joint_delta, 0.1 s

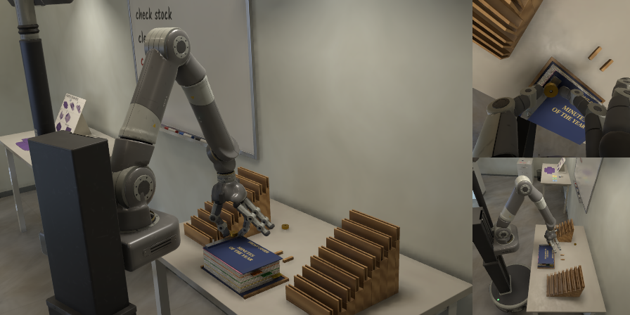R joints -4 25 -1 131 -14 27 71, 462 6 108, 2 -5 -100, 36 -93 6, 29, tips 0 -27 176, 30 121 161, 0 25 178, -30 124 157. Torso joints 807. Base. Camera -777 -1152 861, 71 64 -28, 66 -75 -6

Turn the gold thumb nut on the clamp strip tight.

R500501500497500501499493t500504500i500505496m500496500r500500500 B500500500
